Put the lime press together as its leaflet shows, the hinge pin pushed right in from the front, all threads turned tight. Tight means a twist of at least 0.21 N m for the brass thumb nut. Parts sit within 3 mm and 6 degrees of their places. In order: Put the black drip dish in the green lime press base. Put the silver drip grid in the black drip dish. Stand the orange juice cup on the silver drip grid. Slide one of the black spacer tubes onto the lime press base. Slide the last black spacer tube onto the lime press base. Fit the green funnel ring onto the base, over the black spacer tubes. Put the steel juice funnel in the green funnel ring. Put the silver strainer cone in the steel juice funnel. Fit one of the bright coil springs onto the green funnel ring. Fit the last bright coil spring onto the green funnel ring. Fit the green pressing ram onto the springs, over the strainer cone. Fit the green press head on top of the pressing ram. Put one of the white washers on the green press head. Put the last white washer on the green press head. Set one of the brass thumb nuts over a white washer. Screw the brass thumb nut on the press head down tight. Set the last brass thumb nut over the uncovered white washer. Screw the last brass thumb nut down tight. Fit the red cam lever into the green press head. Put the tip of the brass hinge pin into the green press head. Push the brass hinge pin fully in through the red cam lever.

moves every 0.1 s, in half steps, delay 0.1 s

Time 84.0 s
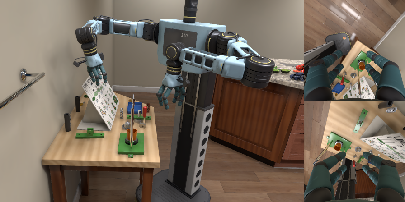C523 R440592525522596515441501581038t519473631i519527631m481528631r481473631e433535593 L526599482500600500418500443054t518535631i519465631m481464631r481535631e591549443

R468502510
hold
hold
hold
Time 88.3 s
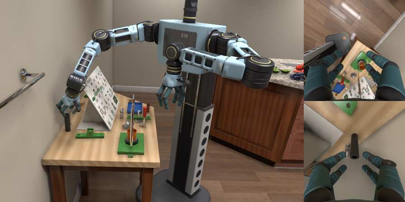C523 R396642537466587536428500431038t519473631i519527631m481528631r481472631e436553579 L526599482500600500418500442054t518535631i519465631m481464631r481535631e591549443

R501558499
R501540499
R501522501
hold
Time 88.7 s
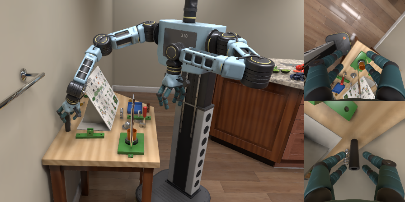C523 R396651536466587536428501431038t519473631i519527631m481528631r481472631e438559575 L526599482500600500418500443054t518535631i519465631m481464631r481535631e591549443

Rt500505500i500495500m500495500r500505500
Rt500501500i500498500m500498500r500502500
Rt500506499i500490498m500490498r500510498
Rt500504500i500496500m500496500r500504500
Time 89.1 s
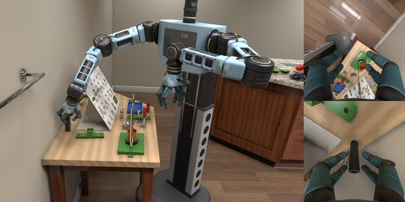C523 R396652536466587536428500431032t519476631i519524631m481525631r481475631e438560574 L526599482500600500418500443054t518535631i519465631m481464631r481535631e591549443

Ri500496501m500496501r500504501
Rt500503501i500497501m500498501r500503501
Rt500503501m500496501r500504501
Rt500504498i500492497m500492497r500508497
Rt500509496i500485493m500483493r500516493
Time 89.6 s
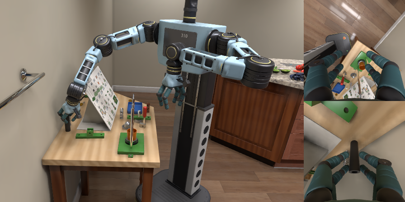C523 R396652536466587536428500431021t519481631i519518631m481520631r481480631e438560575 L526599482500600500418500443054t518535631i519465631m481464631r481535631e591549443

Rt500500501i500501501m500498500r500502500
Rt500498502m500498500r500502500
Rr500503500
Rm500496500
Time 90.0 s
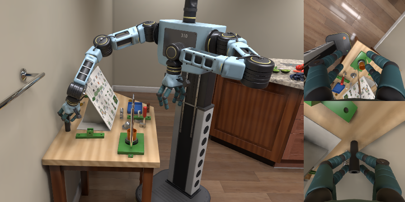C523 R396652536466587536428500431013t519484631i519513630m481519631r481480631e438560575 L526599482500600500418500443054t518535631i519465631m481464631r481535631e591549443

Rr500505500
Rr500505499
Rm500495499r500506499
hold
R501496501m500494498r500506498
R501484501r500507498
R503464500
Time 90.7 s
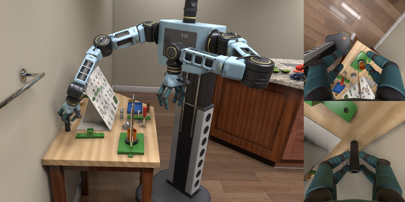C523 R396652536466587536428500431017t519484631i519517631m481519632r481481632e438560575 L526599482500600500418500443054t518535631i519465631m481464631r481535631e591549443

R511436498499496501500m500493498
R522412491499490501500r500508498
R540396482500486500500r500508497
R561390471500482500500m500492497
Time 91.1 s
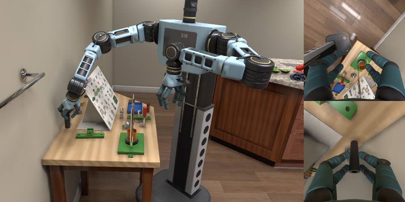C523 R397645536465587535429499429018t519484631i519517631m481519632r481481632e436555578 L525599482500600500418500443054t518535631i519465631m481464631r481535631e591549443

R581394461501480499500r500509497
R594400451501480499500m500491497
R603410446501480499500
R608414443500480500500
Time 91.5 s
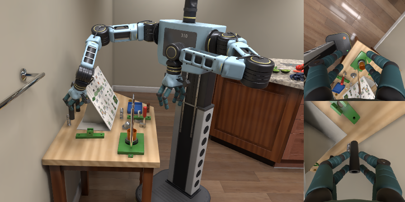C523 R407628530461587530437499422018t519483631i519517631m481519632r481481632e434546582 L526599482500600500418500442054t518535631i519465631m481464631r481535631e591549443

R611418446501480501500m500490497r500510497
R615418451503480500500
R616418458503480500500
R617416465501478499500m500489496r500510496
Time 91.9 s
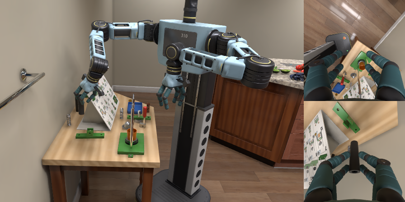C523 R424615521458587526446499416018t519483631i519517631m481519632r481481632e434541578 L526599482500600500418500443054t518535631i519465631m481464631r481535631e591549443

R618414478501478499500r500511496e511458465
R619412488501478499500m500488496e513452467
R617410500501480499500e520432463
R617408509500480500500r500512496e527412464
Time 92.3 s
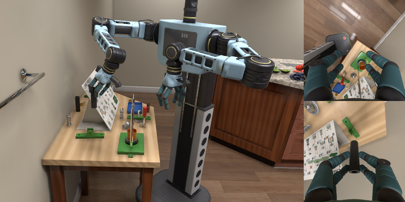C523 R442602516455587521457499410018t519483631i519517631m481519631r481481631e436535573 L526599482500600500418500443054t518535631i519465631m481464631r481535631e591549443

R617408520500480500500m500488496e532398470
R613408529503480500500e539396475
R612410536503480500500m500487496e546394479
R612414538503480500500r500513496e549406482
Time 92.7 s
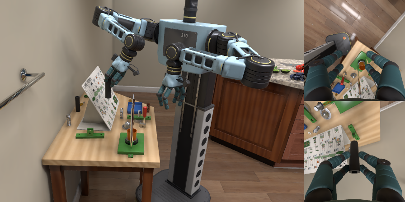C523 R460588518453587515467498405018t519483631i519517631m481519631r481481631e440520568 L526599482500600500418500443054t518535631i519465631m481464631r481535631e591549443

R606426538501482499500e545428481
R600440535501484499500m500486495e546436479
R586464532501486499500r500514495e548444478
R575488528501488499500e544458473
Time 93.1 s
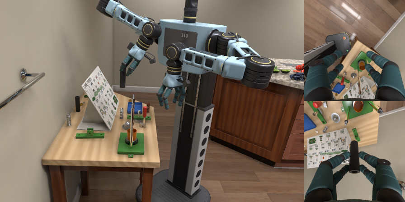C523 R476576523451587510478498403018t519483631i519517631m481519631r481481631e447507565 L526599482500600500418500443054t518535631i519465631m481464631r481535631e591549443

R560518524503490497500e534482469
R546540517501490499500m500485495
R526556511r500515495
R514560506
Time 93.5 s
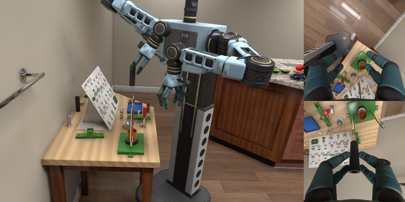C523 R486576526451587507484499401018t519483631i519517631m481518631r481481631e453502561 L526599482500600500418500443054t518535631i519465631m481464631r481535631e591549443

R505544506501498499500
R504526504
Rm500484494r500516494
hold
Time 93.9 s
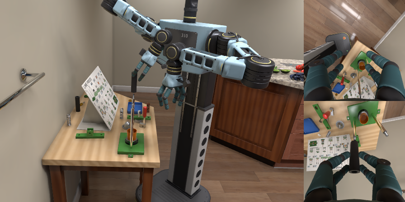C523 R488584527451587507486500401018t519483631i519517631m481518631r481481631e454505556 L526599482500600500418500443054t518535631i519465631m481464631r481535631e591549443

hold
Rr500517494
hold
Rm500483494
R500498503
R498498504r500517493
Rr500518493
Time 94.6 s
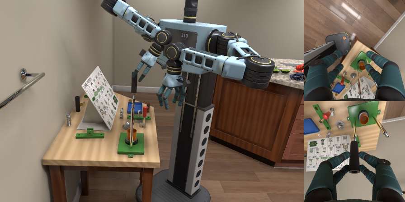C523 R488585527451587507486500401018t519483631i519517631m481518631r481482631e454506556 L526599482500600500418500442054t518535631i519465631m481464631r481535631e591549443

Rm500482493
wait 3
Rm500481493r500519493
hold
hold
Rr500519492
R500500500
R499500499499500499500m500480492r500520492
R499502496
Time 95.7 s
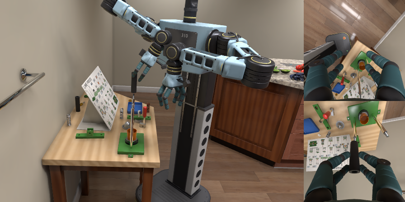C523 R488585527451587507486500401018t519483631i519517631m481518631r481482631e454506557 L526599482500600500418500443054t518535631i519465631m481464631r481535631e591549443

R499506499
R500508500
R500512503
R501512501m500479492r500521492
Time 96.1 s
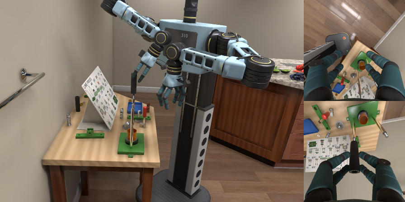C523 R488586526451587507486500401018t519483631i519517631m481518631r481482631e454506556 L526599482500600500418500443054t518535631i519465631m481464631r481535631e591549443

R501512501
R501512501
R500512503m500479491r500521491
R501514504
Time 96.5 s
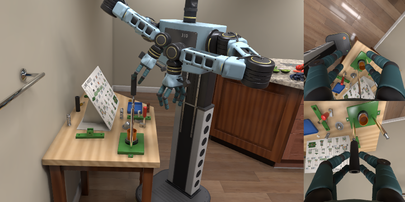C523 R488588526451587507486500401018t519483631i519517631m481518631r481482631e454507555 L526599482500600500418500443054t518535631i519465631m481464631r481535631e591549443

R501514504
R501512504m500478491r500522491
R500512503
R500512503
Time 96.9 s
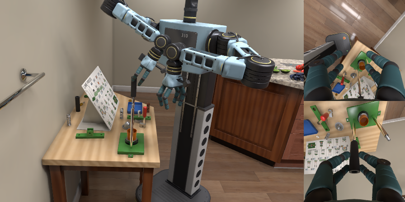C523 R488590526451587507486500401018t519483631i519517631m481518631r481482631e454508554 L526599482500600500418500443054t518535631i519465631m481464631r481535631e591549443

R500514503r500522490
R501512501m500478490
R501512501
R501512501m500477490r500523490
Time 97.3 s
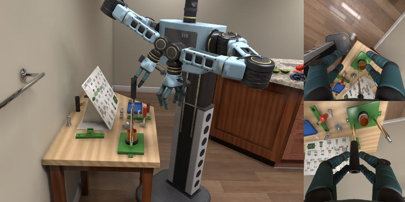C523 R488592526451587507486500401018t519483631i519517631m481518631r481482631e454509554 L526599482500600500418500443054t518535631i519465631m481464631r481535631e591549443

R500514503
R500512503
hold
hold
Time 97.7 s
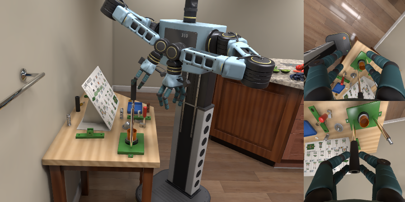C523 R488594526451587507486500401018t519483631i519517631m481518631r481482631e454510552 L526599482500600500418500443054t518535631i519465631m481464631r481535631e591549443

Rm500476490
Rm500476489
Rr500524489
hold
R501514504
R501544504
R500574503
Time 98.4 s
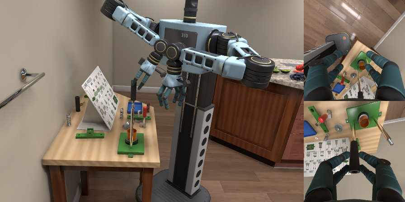C523 R488595526451587507486500401018t519483631i519517631m481518631r481482631e454511552 L526599482500600500418500443054t518535631i519465631m481464631r481535631e591549443

R500594503m500475489
R500602503
R503604503r500525489e519556458
R503604503m500475488
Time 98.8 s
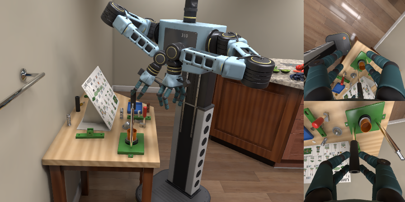C523 R488610526451587507486500401018t519483631i519517631m481518631r481482631e456518547 L526599482500600500418500443054t518535631i519465631m481464631r481535631e591549443

R501604504
R500604503r500525488
R500604503m500475488
R500604503
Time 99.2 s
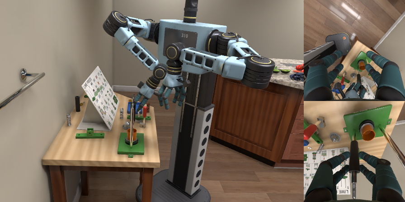C523 R488626526451587507486500401018t519483631i519517631m481518631r481482631e459527540 L526599482500600500418500443054t518535631i519465631m481464631r481535631e591549443

R500604503r500526488
R500596503m500474488e507582493
R500576503e501574501
R500552503t500489500i500510500m500485491r500516491e495556507
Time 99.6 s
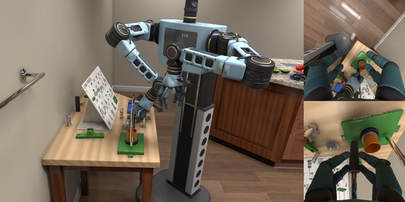C523 R488642526451587507486500401018t519483631i519517631m481518631r481482631e462539537 L526599482500600500418500443054t518535631i519465631m481464631r481535631e591549443

Ri500511500m500487492r500514492e497532506
Rm500489493r500512492
Rm500490495r500511494
Rm500492496r500509495
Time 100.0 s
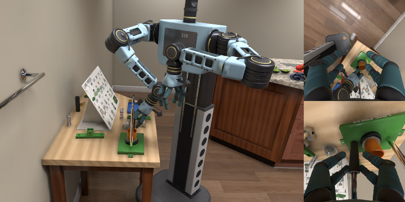C523 R487647526451587507486500401038t519473631i519527632m481518629r481481629e462546537 L526599482500600500418500443054t518535631i519465631m481464631r481535631e591549443

Rm500494497r500508496
Rm500496497r500506497
Rm500497498r500505498
Rm500499499r500503499
Rm500500501r500501500
Rm500501501r500500501
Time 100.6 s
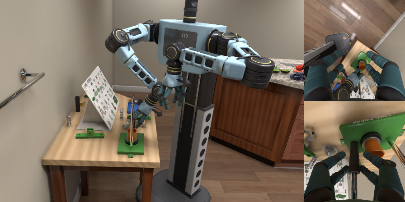C523 R488647526451587507486500401040t519473631i519528632m481519628r481481628e462546538 L526599482500600500418500443054t518535631i519465631m481464631r481535631e591549443

Rm500503502r500498502
Rm500504502r500497502
Rm500506502r500496502
Rm500506501r500495501
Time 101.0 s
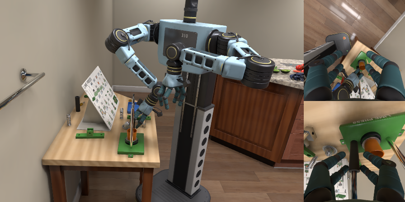C523 R488647526451587507486500401040t519473631i519528632m481522630r481478630e462546538 L526599482500600500418500443054t518535631i519465631m481464631r481535631e591549443

R507492502r500495501 L507490499
R521474499 L522468488
R537454499 L539444475501500499500
R548440496 L554422461
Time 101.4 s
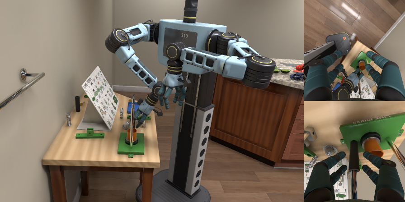C523 R488646526451587507486500401040t519473631i519528632m481528631r481473631e462546537 L527598481500600500418500443054t518535631i519465631m481464631r481535631e592548443

R548430496499500499500 L564410454
R540424496499500493500 L571406450
R526410498498500486500 L574410448
R507390499498500474500 L576418446
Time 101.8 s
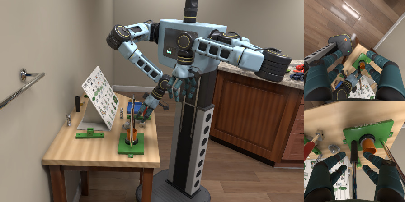C523 R496636525453588506486499401040t519472631i519528632m481528631r481473631e463541536 L536585475500600500418500442054t518535631i519465631m481464631r481535631e605542445

R492370500496500466500 L576434446
R478358496494500462500 L579454447
R466356493495500459500 L568474453
R454358485495500459500 L548488469
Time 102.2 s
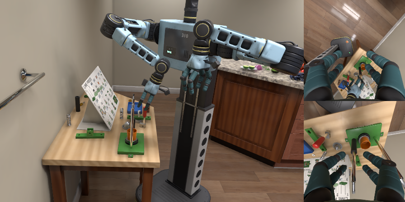C523 R496618524467594504486500401040t519472631i519528632m481528631r481473631e452529546 L547574466500600500418500442054t518535631i519465631m481464631r481535631e620538451

R440366479493500457500
R423374473493500457500
R423396476494500462500
R444432484 L500498503
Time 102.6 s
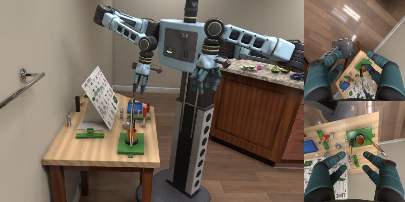C523 R489597521489599501486499401040t519472631i519528632m481528631r481472631e440521569 L553573462500600501418500443054t518535631i519465631m481464631r481535631e627537456

hold
hold
hold
hold
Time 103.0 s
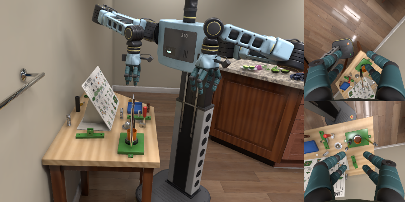C523 R482588519500600500486500401040t519472631i519528632m481528631r481472631e436521579 L553573462501600500418501442054t518535631i519465631m481464631r481535631e627537456

hold
hold
R500498503
L498498504
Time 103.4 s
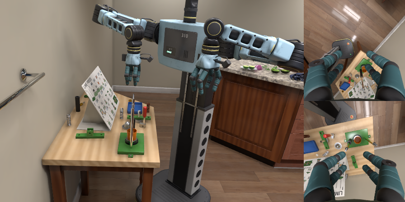C523 R482588519500600500486500401040t519472631i519528632m481528631r481472631e437521579 L553573462501600500418501443054t518535631i519465631m481464631r481535631e627537456

L497498506
hold
hold
hold
